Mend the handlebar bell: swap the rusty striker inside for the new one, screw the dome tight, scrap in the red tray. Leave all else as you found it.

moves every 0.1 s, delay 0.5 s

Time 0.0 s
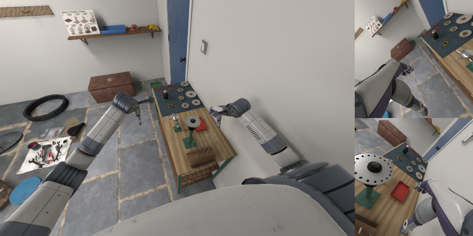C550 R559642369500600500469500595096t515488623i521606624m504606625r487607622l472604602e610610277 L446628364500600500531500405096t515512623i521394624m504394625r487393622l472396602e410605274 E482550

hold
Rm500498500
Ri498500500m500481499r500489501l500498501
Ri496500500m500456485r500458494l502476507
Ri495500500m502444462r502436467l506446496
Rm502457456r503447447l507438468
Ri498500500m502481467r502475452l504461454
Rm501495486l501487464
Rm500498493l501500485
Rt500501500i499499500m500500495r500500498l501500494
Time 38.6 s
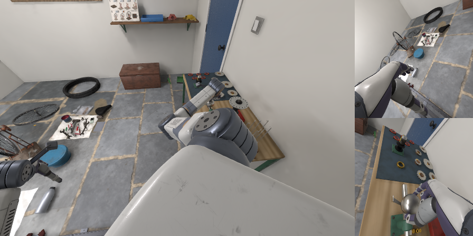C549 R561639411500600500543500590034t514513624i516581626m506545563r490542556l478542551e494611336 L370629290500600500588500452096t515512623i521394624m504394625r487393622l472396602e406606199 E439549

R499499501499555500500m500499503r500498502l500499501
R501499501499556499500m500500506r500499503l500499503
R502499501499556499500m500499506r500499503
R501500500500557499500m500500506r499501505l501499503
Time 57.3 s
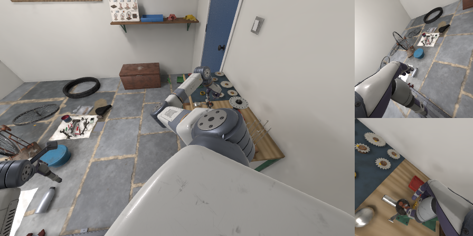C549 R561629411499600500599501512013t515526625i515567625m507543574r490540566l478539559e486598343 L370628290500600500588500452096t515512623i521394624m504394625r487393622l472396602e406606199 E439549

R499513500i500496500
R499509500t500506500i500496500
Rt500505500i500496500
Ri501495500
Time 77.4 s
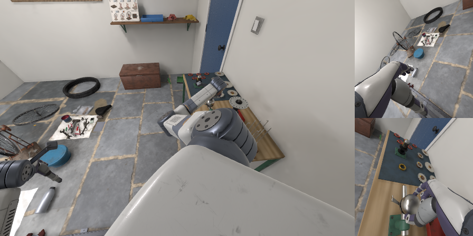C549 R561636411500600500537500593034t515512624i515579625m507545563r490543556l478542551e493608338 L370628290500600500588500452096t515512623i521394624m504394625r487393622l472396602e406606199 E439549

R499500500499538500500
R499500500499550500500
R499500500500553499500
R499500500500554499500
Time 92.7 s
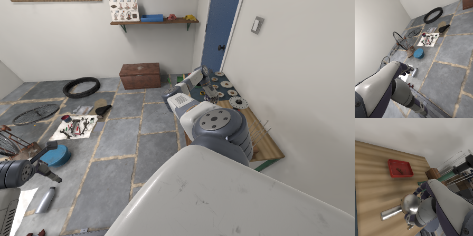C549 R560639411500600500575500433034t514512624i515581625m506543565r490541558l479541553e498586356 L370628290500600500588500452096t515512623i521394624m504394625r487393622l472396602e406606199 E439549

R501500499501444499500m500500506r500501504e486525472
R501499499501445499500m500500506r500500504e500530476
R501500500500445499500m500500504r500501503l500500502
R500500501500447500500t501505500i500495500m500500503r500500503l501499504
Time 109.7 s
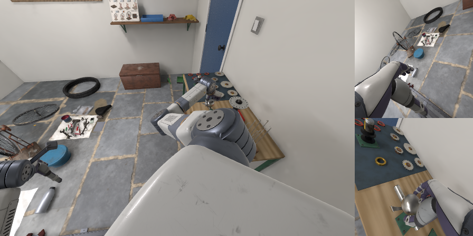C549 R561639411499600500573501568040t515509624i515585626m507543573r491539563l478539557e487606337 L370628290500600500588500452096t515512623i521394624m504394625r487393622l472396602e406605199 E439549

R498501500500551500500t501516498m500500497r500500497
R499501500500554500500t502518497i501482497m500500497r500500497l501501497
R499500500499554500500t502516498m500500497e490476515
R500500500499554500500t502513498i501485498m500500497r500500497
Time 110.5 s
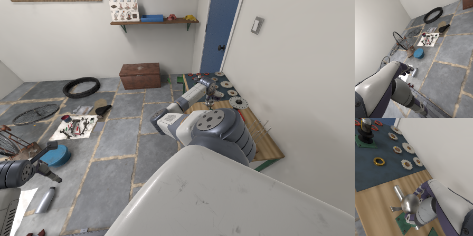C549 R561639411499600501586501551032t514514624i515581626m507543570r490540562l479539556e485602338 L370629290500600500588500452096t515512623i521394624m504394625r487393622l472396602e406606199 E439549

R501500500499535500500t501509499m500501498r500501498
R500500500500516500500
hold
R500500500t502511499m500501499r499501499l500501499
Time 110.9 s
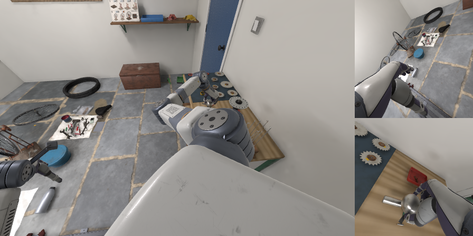C549 R560639411500600501597501477033t515514624i515581626m507543566r490541559l479540553e489594348 L370629290500600500588500452096t515512623i521394624m504394625r487393622l472396602e406606199 E439549

hold
Rt500506500i500494500r500501500
R500500500500499500500t500501500i500499500m500499501r501500500l500499501
R500500500500491500500t500498500i500502500r501499501
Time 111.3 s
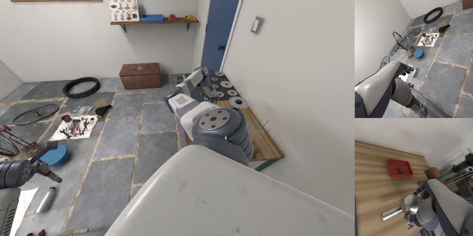C549 R560639411500600500573500432034t515513624i515580625m507544563r490541557l479541551e500587356 L370628290500600500588500452096t515512623i521394624m504394625r487393622l472396602e406606199 E439549

R500500500500473500500t500496500i500504500
R500500500500457500500t500496500i500504500
R499500500500447500500e464522469
R499499499500443500500m500500503r500499502l501500502
R500500499500443500500m500500506r499499504l501499503e481523471
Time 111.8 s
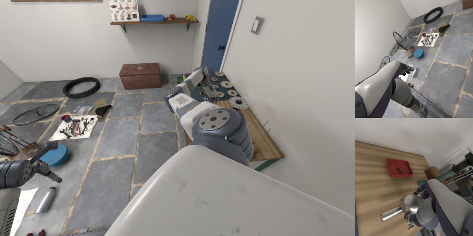C549 R560639411500600500574500432035t515513624i515581625m507545563r490542556l478542551e500587356 L370629290500600500588500452096t515512623i521394624m504394625r487393622l472396602e406606199 E439549

R501500499501444499500m500499507e497531472
R501500500501444499500m500500506r499500506l500499506
R500500500501444500500t499505500i500495500m500500506r500500506e518528485
R501500500501446500500
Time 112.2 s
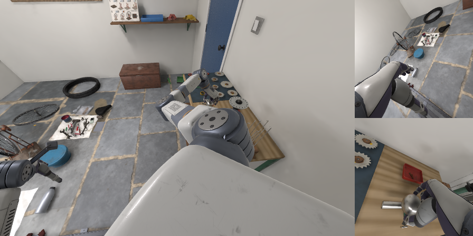C549 R561639412499600500597501477041t515509624i515585625m507544564r491541557l478541552e490594348 L370629290500600500588500452096t515512623i521394624m504394625r487393622l472396602e406606199 E439549

R501500500500453500500
R500500501500471500500t500504500i501500500
R499500500500488501500t501499500i501499500
Rt501511499i501488499m500500498r500500499l501500499
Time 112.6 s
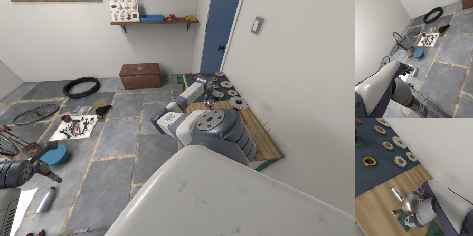C549 R560639411499600500585501553041t515508624i515585625m507543571r490540561l479539555e486604337 L370629290500600500588500452096t515512623i521394624m504394625r487393622l472396602e406606199 E439549

Rt502521497i502477497m500500497r500500497l501500497
Rt502528495i503471494
R500500500500505500500m500500497r500500497
R500500500500513500500t502529494i503470493m500500497r500500497l500500498
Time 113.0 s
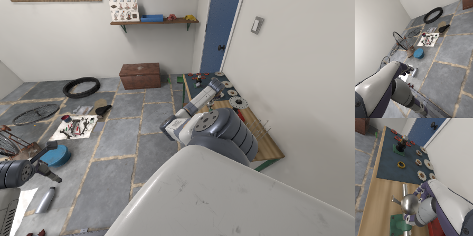C549 R561639411501600500538500592036t515512624i515582625m507544575r490540566l478539559e496613335 L370628290500600500588500452096t515512623i521394624m504394625r487393622l472396602e405606199 E439549

R499500500500522500500m500500497l501500498
R499501500500528500500t503530493m500500497r500500497l501501498
R499501500500531500500m500500497r500500497l500501498
R500500500500532500500
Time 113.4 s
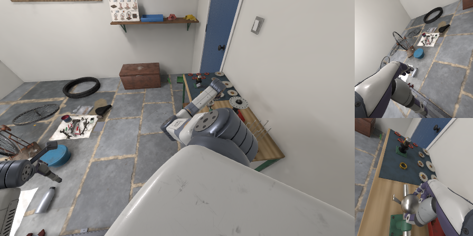C549 R561639411500600500537500593033t515514624i515580625m507544572r490540564l479539557e497613335 L370628290500600500588500452096t515512623i521394624m504394625r487393622l472396602e406605199 E439549

R500500500499533499500m500500497r500501497l500500498
R500500500499533499500
R500500500500532500500t503527494i503472494m500500497l500501498
R500500500500532500500t503526494m500501498r499501499
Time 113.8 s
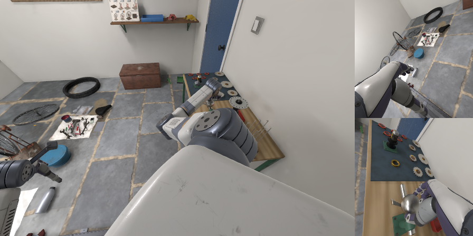C549 R561639411499600500560500580032t514514624i515580625m507544569r490540561l479540555e491609335 L370628290500600500588500452096t515512623i521394624m504394625r487393622l472396602e406605199 E439549

R500500500500532500500t504525495i502473495
R500500500500533500500i501474494m500501499r499501499
R500500499500533500500t506525495r500502499
R500500499499533500500
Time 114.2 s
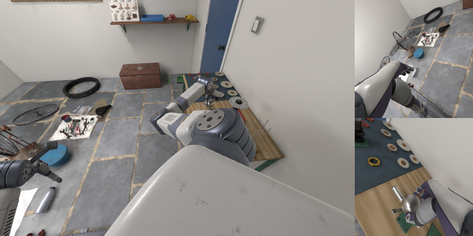C549 R561639411500600500589500546032t515515624i515580625m507544565r490541557l479540552e485603338 L370628290500600500588500452096t515512623i521394624m504394625r487393622l472396602e406605199 E439549

R500500499499528500500t508525495
R500500499500496500500t513525495
Rt516526496i500475495
hold
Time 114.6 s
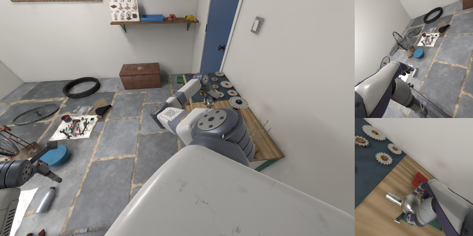C549 R560639411500600500600500504033t512514624i517580626m507545563r490542556l478541551e486598343 L370628290500600500588500452096t515512623i521394624m504394625r487393622l472396602e406606199 E439549

hold
R500500503
R500501501500500500500
hold
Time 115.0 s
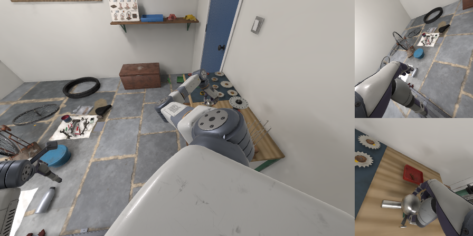C549 R560639411500600499597500477033t508514624i517579625m507545563r490543556l478541551e489595347 L370628290500600500588500452096t515512623i521394624m504394625r487393622l472396602e406606199 E439549

hold
hold
R500501501500500500500
hold
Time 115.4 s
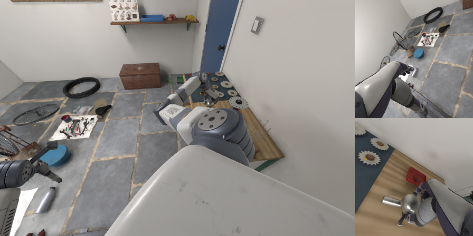C549 R560639411500600500599500486033t513514624i516580625m507545563r490543556l478541551e488596346 L370628290500600500588500452096t515512623i521394624m504394625r487393622l472396602e406606199 E439549

Rt511526495i501475495
hold
hold
R500500502501500500500t505513499i500487499
R500499503501499500500t499500500i501500500
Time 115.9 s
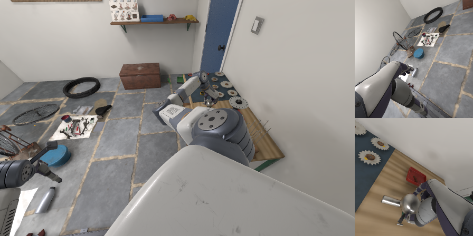C549 R560639411500600499599500487033t514514624i516580625m507545563r490543556l478541551e488596346 L370628290500600500588500452096t515512623i521394624m504394625r487393622l472396602e406606199 E439549

R500499503501498500500t500498500i501502500
R500499502501497500500t501499500i501501500
R500497501t502498500i501502500
R500493501t501493500i500504500m500500501r500499501l500500501
R500486501t502482499i500517499m500499505r500498504l500500503
R500479501t501486500i499514500m500499506r500499503l500499503
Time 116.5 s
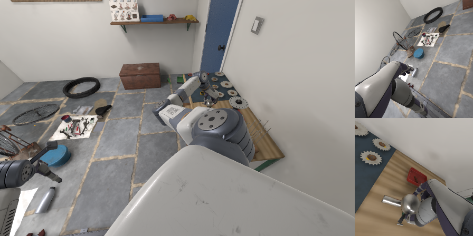C549 R560639411500600500599500489035t512513624i515581625m507545563r490543556l478541551e488596346 L370628290500600500588500452096t515512623i521394624m504394625r487393622l472396602e406606199 E439549

R500470500i499508500m500500506r500499507l501498506
R500464500t500499500m500500506r500499505l500499503
R500463500m500500505r500500504l500500503
R500466501m500499504r500500502l500500502
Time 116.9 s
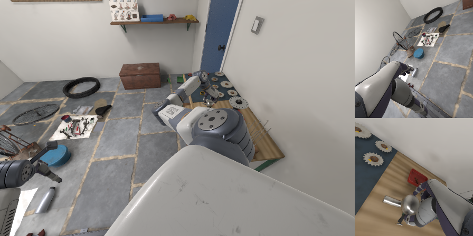C549 R560637412500600501600500491042t514508625i516585625m507545563r490542556l478541551e487596345 L370628290500600500588500452096t515512623i521394624m504394625r487393622l472396602e406605199 E439549

R500475500r500500502
R500484500
R501492500l501500501
hold
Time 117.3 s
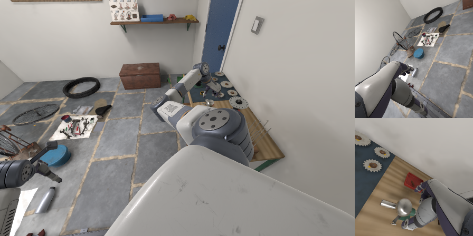C549 R560625412500600501600500491059t515497624i515597626m507544571r490541563l478540557e486592347 L370628290500600500588500452096t515512623i521394624m504394625r487393622l472396602e406605199 E439549

R500500500
hold
hold
Rl500499501
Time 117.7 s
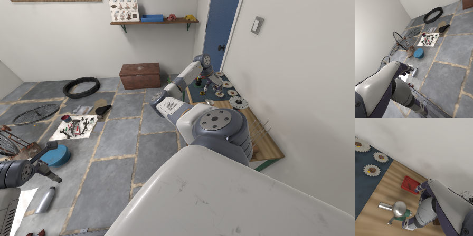C549 R560616412500600501600500491058t515497624i515597626m507543574r490541565l478540558e486588350 L370628290500600500588500452096t515512623i521394624m504394625r487393622l472396602e406606199 E439549

hold
hold
hold
Rr500500501
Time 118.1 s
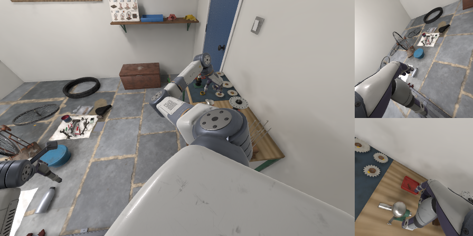C549 R560615412500600501600500491058t515497624i515597626m507543574r490541565l479540559e486587350 L370628290500600500588500452096t515512623i521394624m504394625r487393622l472396602e406605199 E439549

hold
hold
hold
hold
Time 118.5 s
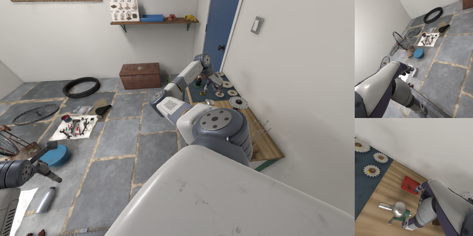C549 R560615412500600501600500491058t515497624i515597626m507543574r490541566l479539560e486587350 L370628290500600500588500452096t515512623i521394624m504394625r487393622l472396602e406605199 E439549

done
